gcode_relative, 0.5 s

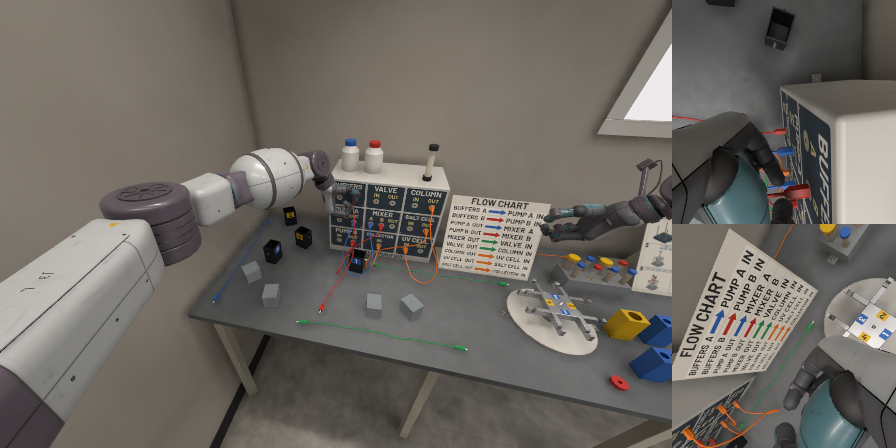R 669 -615 1142, 39 88 -27, 20 -36 -91, 7, tips 24 39 133, 26 78 136, 8 55 93. L 934 -134 1066, 23 -90 -36, 3 -37 93, 7, tips 24 -39 133, 26 -78 135, 9 -54 93. Base. Camera 151 -6 1537, 81 -6 -58, -7 -100 0

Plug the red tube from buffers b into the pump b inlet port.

T2 G91 G1 X1.0 Y9.1 Z4.4 A0.0 B0.0 C0.0 S6.5
